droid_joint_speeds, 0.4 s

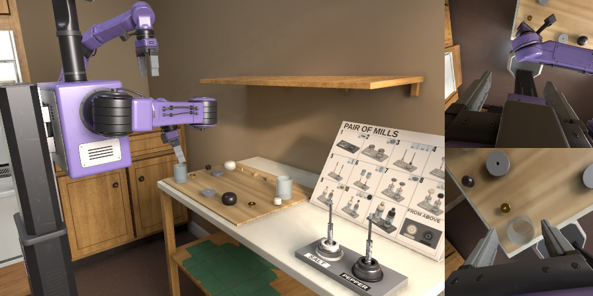R joints 83 -4 87 86 -72 -114 -27, 436 113 113, 23 -11 -97, -43 -90 0, 76. L joints 153 43 71 107 94 129 -164, 351 150 456, 0 0 -100, 0 -100 0, 94. Torso joints 733. Base. Camera -198 -1058 475, 57 79 -24, 80 -60 -5

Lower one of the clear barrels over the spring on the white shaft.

[-0.08, 0.00, -0.05, -0.02, -0.12, 0.08, -0.04, 0.20, 0.00, 0.00, 0.00, 0.00, 0.00, 0.00, 0.00, 0.00, 0.000, 0.000, 0.000, 0.000]
